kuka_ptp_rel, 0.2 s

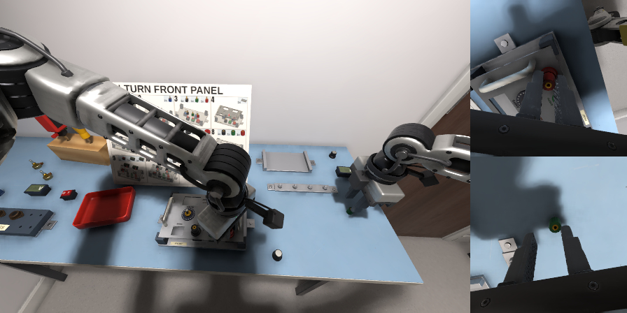R joints 67 72 -83 116 -103 79 -44, 369 -317 43, 1 0 -100, -100 3 -1, 30. L joints 99 13 -114 121 -94 67 -23, 286 13 65, 0 0 -100, -77 64 0, 15. Torso joints 446. Base. Head 0 46. Camera 121 0 471, 70 0 -72, 0 -100 0

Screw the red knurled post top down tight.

L: PTP_REL {A1 0.11, A2 -0.08, A3 -0.08, A4 -0.04, A5 0.03, A6 -0.12, A7 -10.17}
L: GRIP(6.0)
